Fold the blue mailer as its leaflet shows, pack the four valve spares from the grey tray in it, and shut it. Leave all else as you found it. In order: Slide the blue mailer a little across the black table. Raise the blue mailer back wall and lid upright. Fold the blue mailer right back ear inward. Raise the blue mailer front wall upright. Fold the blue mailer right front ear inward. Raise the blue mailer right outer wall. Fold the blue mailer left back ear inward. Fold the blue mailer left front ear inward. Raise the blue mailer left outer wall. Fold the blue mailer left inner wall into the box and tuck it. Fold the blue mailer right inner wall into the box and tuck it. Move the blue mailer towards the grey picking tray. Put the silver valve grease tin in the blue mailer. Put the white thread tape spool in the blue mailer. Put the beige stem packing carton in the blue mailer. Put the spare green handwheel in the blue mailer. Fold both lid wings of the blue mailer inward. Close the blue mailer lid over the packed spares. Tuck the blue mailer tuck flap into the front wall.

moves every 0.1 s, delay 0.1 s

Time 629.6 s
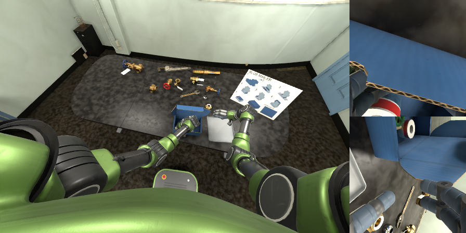C559 R585698375420547536453412509030t500476645i512523646m488523647e581640282 L518728356504596526401507491033t500525644i512474646m488477646e477643285

R496505519493502500500
R497502508
hold
hold
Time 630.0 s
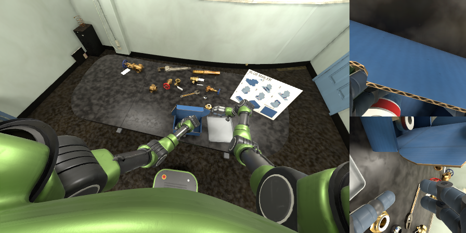C559 R584699380420549535453413516030t500476645i512523646m488523647e582636288 L518728356504596526401507491033t500525644i512474646m488477646e477643284

hold
R485506501
R472511501
R466514496
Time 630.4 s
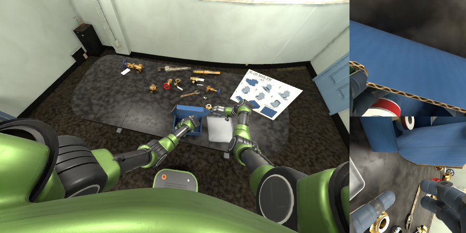C559 R580700380420549535453413516030t500476645i512523646m488523647e581636288 L518728356504596526401507491033t500525644i512475646m488477646e477643285

R470512489
R479508479
R485505470
R486503467
